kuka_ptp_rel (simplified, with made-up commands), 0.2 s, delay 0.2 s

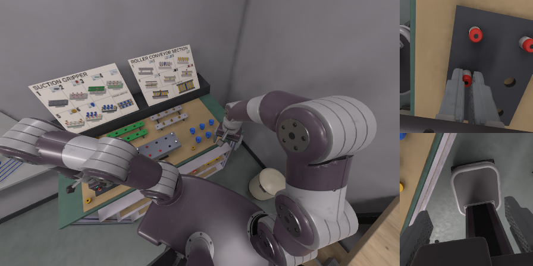R joints -38 19 9 110 0 43 38, 347 36 1062, 0 0 -100, 0 -100 0, 94. L joints 103 33 28 100 1 18 -142, -21 540 893, 0 0 -100, 61 79 0, 12. Torso joints 764. Base. Camera 5 30 1628, 51 21 -83, 38 -92 0

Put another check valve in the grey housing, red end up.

R: PTP_REL {A1 -0.05, A2 0.03, A3 -0.02, A4 -0.05, A5 -0.02, A6 0.04, A7 0.07}
L: PTP_REL {A1 -3.70, A2 -6.03, A3 -0.70, A4 4.49, A5 -0.04, A6 2.25, A7 3.74}
L: GRIP(0.0)
